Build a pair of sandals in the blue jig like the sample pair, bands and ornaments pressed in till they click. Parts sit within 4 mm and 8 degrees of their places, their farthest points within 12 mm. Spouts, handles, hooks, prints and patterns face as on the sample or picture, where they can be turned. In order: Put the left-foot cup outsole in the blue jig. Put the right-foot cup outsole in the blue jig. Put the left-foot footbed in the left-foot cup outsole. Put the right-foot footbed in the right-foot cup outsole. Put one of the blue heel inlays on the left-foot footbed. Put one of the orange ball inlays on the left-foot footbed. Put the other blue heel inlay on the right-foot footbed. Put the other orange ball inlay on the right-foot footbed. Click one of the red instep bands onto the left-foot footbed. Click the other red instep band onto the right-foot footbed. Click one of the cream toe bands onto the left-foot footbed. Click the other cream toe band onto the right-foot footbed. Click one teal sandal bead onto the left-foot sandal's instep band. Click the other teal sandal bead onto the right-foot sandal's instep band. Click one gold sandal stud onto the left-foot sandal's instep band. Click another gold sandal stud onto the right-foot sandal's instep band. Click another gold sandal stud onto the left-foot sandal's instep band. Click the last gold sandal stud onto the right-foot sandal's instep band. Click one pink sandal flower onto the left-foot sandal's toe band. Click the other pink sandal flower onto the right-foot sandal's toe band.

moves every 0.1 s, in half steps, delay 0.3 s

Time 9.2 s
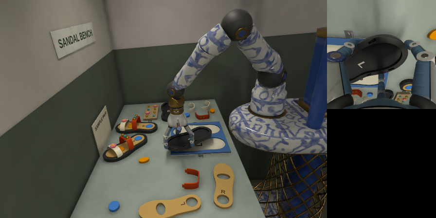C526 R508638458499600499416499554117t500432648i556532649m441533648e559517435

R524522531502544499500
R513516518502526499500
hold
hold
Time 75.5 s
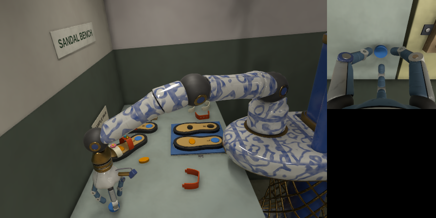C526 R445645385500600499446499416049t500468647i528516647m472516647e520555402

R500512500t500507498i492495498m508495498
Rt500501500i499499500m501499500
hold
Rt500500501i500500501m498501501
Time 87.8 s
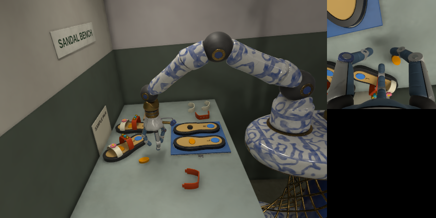C526 R479639454501600500430500428046t500469647i527516647m473515647e544532431

R478518487
R494506497
hold
hold
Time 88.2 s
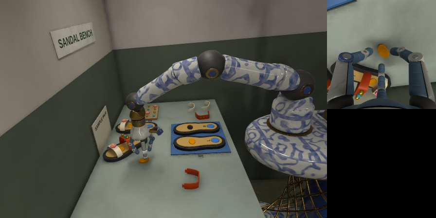C526 R467643446501600500428500430046t500469647i527516647m473515647e538545429

R498512502500498502500
R497524505
R496530503500498500500
R498528500t500503500i498499500m502499500
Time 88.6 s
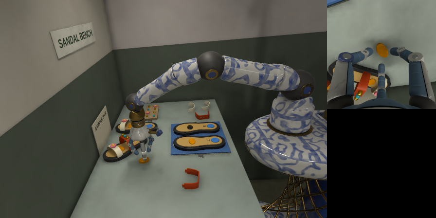C526 R466644446500600499428499431046t500469647i527516647m473515647e538546429

R502520502t500503499i497498499m504498499
R500510502t500507498i492495497m508495497
R500504502t500501500i499500500m501499500
R500502500t500504499i496498499m504498499
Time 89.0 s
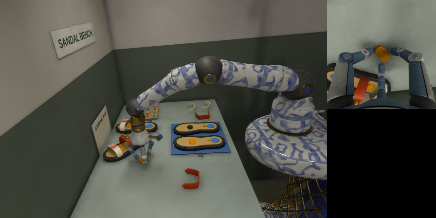C526 R466650446500600500429499430044t500470647i526515646m474515647e536550430

Rt500498501i502501502m497502502
Rt500501501i500500501m500500501
Rt500503501i498499501m502499501
Rt500504500i496498500m504498500
Rt500505500i496498500m504497500
Rt500502499i498499499m502499499
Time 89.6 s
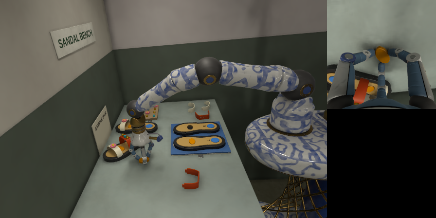C526 R466651446499600500429499430037t500474646i523514646m477513646e536551430

Rt500506498i493495497m507496497
Rt500510496i488492494m513493494
Rt500511495i486491493m514492493
hold
hold
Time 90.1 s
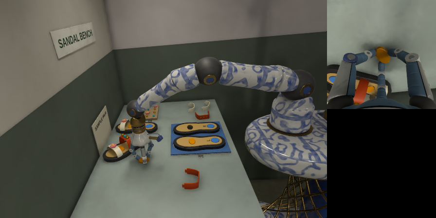C526 R466651446499600500429499430032t500477647i521513647m480512647e536551430

hold
R500494502m512494494
R501486504500498500500e503494494
R514472516500490500500
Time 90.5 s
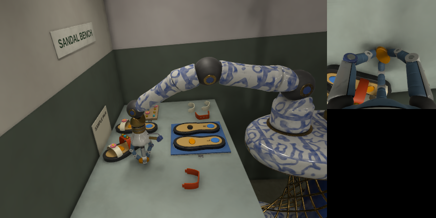C526 R466651446499600500429499430030t500478646i521512646m481511646e536551430

R530464528500480500500
R544468542500472500500
R553478551500466500500
R558486555500464500500
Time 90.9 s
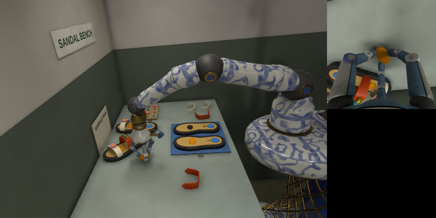C526 R467648448499600500431499428030t500478646i521512646m481511646e537548430

R560490554500464498500
R558492555502464498500
R558494555502464500500
R558494555500464500500
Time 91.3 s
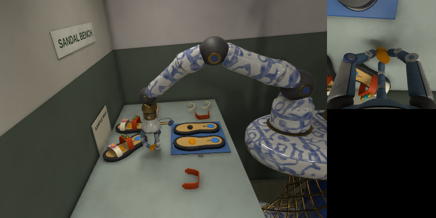C526 R479643460498600499453498412030t500478646i521512646m481511646e542535435

R558492555500464498500
R558492555500464498500
R556492555500464498500i486492493m512495495
R556492555500464498500e525478535
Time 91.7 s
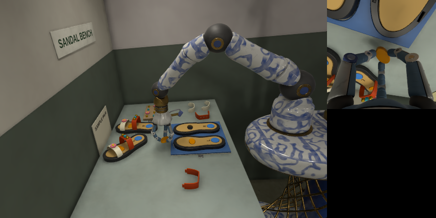C526 R491642472498600499479499402029t500478646i521512646m481511646e547527444

R558494555502464500500
R558494553502464500500
R556494553500464500500
R558496555500464498500
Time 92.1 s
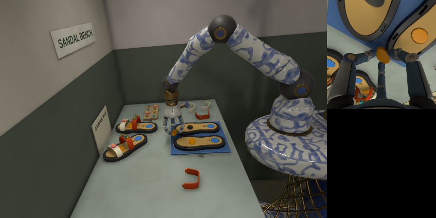C526 R503640484499600499506499400030t500478646i521512646m481511646e553521453

R556500553500464498500
R549512546500470498500
R537522537500476500500e518504546
R521516519500486500500e513504533
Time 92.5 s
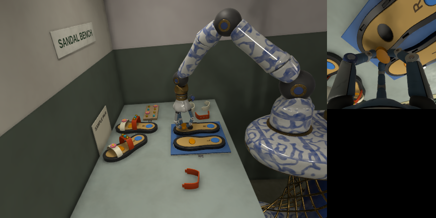C526 R516639496499600499533500406030t500478646i521512646m481511646e560517462

hold
R500500498
hold
R500502500
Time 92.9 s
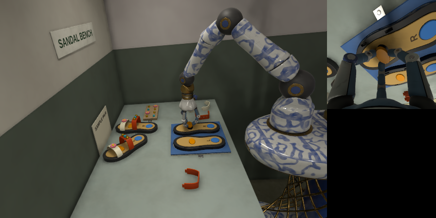C526 R523642502499600499547500411030t500478646i521512646m481511646e564517471

R502506498
R502510498500502498500
R502510498e502508512
R502510498
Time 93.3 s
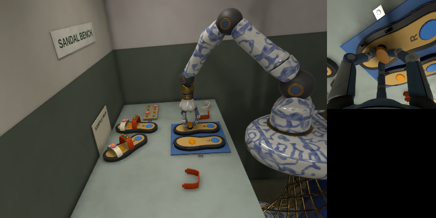C526 R522643502499600499546500411030t500478646i521512646m481511646e564517471

R502506500
hold
hold
Rt500505498i493496497m507498497
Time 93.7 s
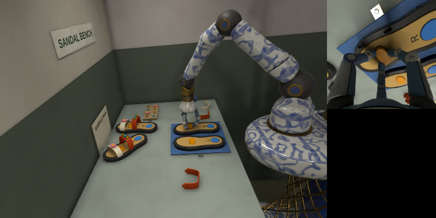C526 R523645502500600499546499411030t500478646i521512646m481511646e564518472

Rt500499500i499500500m500499500
Ri501500500m499500500
Rt500498500i501501500m499501500
Rt500498500i502501500m498501500
Rt500497500i502501500m498502500
Rt500497500i503502500m497502500
Rt500497500
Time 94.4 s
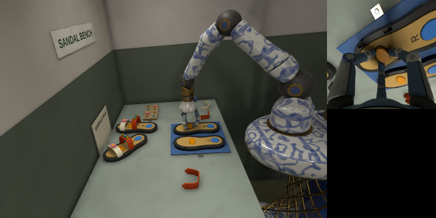C526 R523645501500600499546499411033t500476646i523513646m480512646e564518472

hold
Ri502501500
R500492500
R500476500i501501500
R502472502t500504501i496498501m504498501
Rt500510501i491495501m509495501
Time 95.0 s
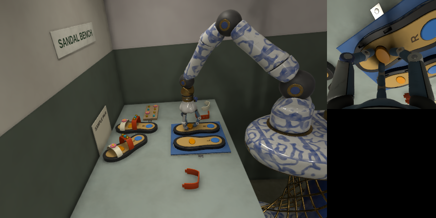C526 R523645501500600499546499411040t500472646i526515646m477514646e564518473

Rt500511500i490494500m510494500
R500500500t500513500i489493500m511493500
R502500500t500506500i489494500m505497500
R504500499500500502500t500505500i495497500m505497500
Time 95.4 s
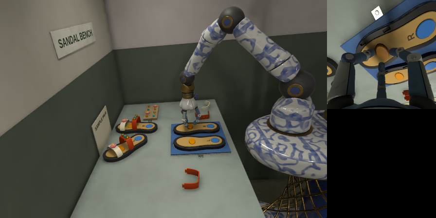C526 R523641502500600499546499411034t500476647i524514647m480512647e565516472

Rt500501499i497498499m502499499
Rt500510495i489494493m512493493
R502500500t500501500i498499500m501499500
Rt500504498i493496496m507496496
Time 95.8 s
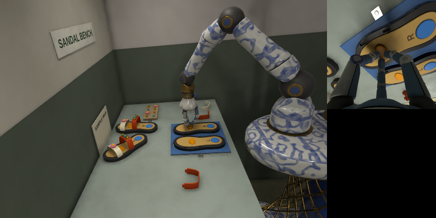C526 R523641502500600499546499411012t500487647i513507647m488507647e566516472

R502506502t500505498i493496496m507496496
R502516500t500498501i501501501m498501501
R500522500m497502502
R500522500
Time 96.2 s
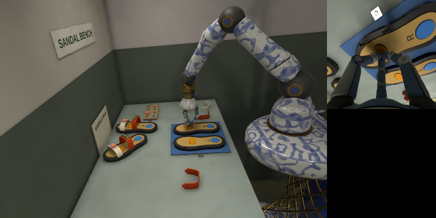C526 R524641502499600499546500411001t500491645i508504645m493504645e566515472

R500524500
R500526500t500498502i502501502m498501502
R500530500t500498501i501501501m499500501
Rt500502499i496497498m505497498
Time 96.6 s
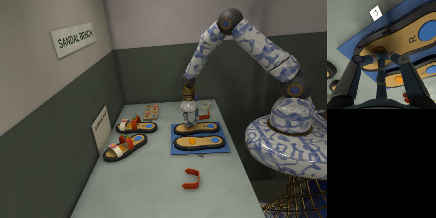C526 R524645502499600499546500411002t500491645i508504645m493504646e565518473

R502530498500500498500t500506497i491494494m510494494
Rt500510495i486492491m514491491
Rt500514493i481489487m519489487
R502516498t500512494i483490489m516490489
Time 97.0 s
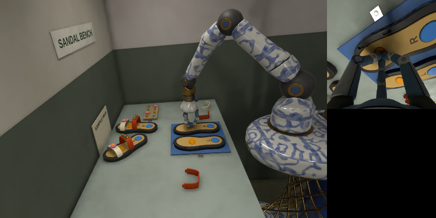C526 R524645502498600500545501411000t500492644i507504644m494504644e564518473

R500494500500500500500t500505499i492495496m508495496
R496474486501512504500t500492503i506503502m494503502
R487456461503530510500t500486503i512507503m487507503
R479458436504546514500t500487502
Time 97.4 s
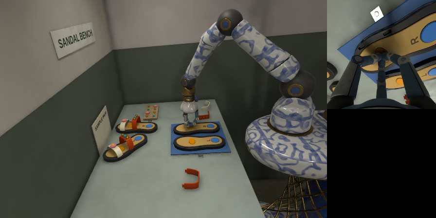C526 R524645502499600501545501411000t500494643i506503643m495503643e564518473

R473474421502558516500
R472488415500562518500
R474494413498564518500m499501500
R478496410497564521500
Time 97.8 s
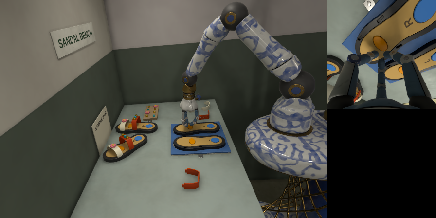C526 R521638495493600503527505404019t500481647i515508646m485508646e567511465

R482496410497564523500
R489496409495564523500
R495496408491562523500
R501496405489562524500
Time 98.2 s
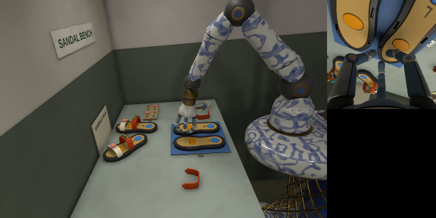C526 R515637476482598509479505402026t500479647i518510647m482510647e566507449

R507496404489560526500
R515496401487560526500
R521498402484558528500e523492450
R525500402484558528500e520494467
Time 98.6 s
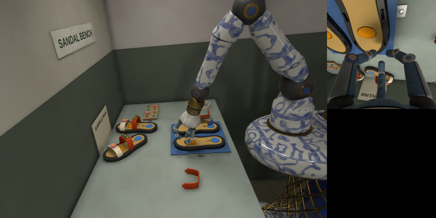C526 R514636456470594515436492423026t500479647i518510647m482511647e568505432

R525500402482558529500e513500466
R522508412481550527500e501510462
R517522433485536520500e485520466
R509524460490522514500e481522476
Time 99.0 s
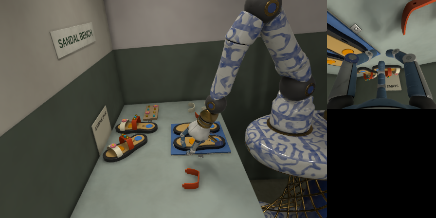C526 R517635437460590520415472455026t500479647i518510647m482511647e573504419

R504512483e489512491
hold
R500500500
hold
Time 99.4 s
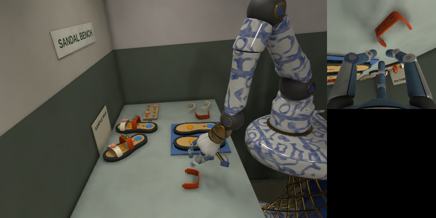C526 R521639420452585524412453490026t500479647i518510647m482511647e571507412

hold
R500510498500500498500
R500522498
R500530498
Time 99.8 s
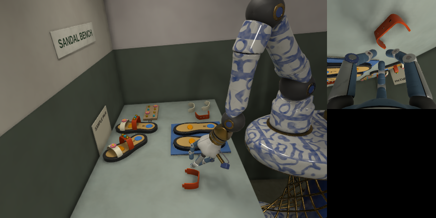C526 R521639419452584524412453490026t500479647i518510647m482511647e571507412

R500534500
R500534500
R500530500t500503500i498499500m502499500
R500522500t500505498i494496497m506496497
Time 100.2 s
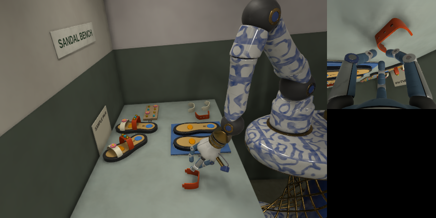C526 R521643419453585524412454491026t500479647i518510647m482511647e567510411

R500512500t500502500i498499500m502499500
R500504500
hold
Ri501501500
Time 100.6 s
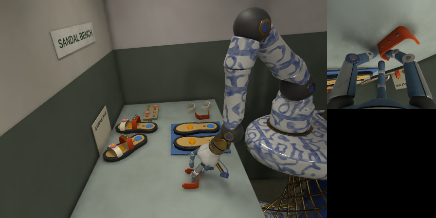C526 R521649419453585524412454491021t500481647i516509647m484510646e561516410

Rt500503500i497498500m502498500
Rt500506500i495497500m505497500
hold
Rt500506500i495497500m505497500
Rt500506500i495497500m505497500
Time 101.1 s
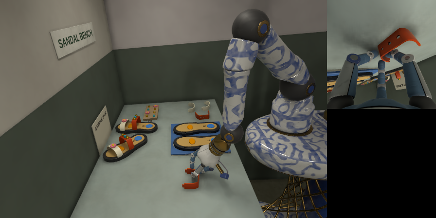C526 R521650419453585524412454490018t500483647i515508647m485509647e561516410

Rt500506500i495497500m505497500
Rt500500499i499499499m506497499
Rt500505497i493495495m506497496
Rt500511494i485491490m513493491
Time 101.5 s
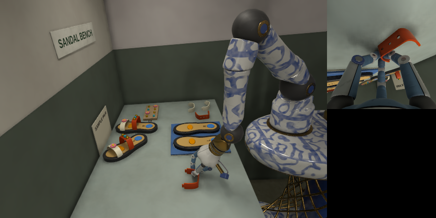C526 R521650419453585524412454490006t500490647i510506648m490506647e561516410

Rt500517491i478488485m518490486
Rt500516491i478488485m519491487
Ri478487485
hold
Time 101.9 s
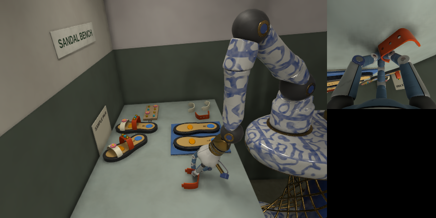C526 R521650419453585524412454491003t500491646i509505647m492504646e561516410

Rt500514492i479487485
Rm518492488
hold
Re511500478
Re524502454
Re529504444
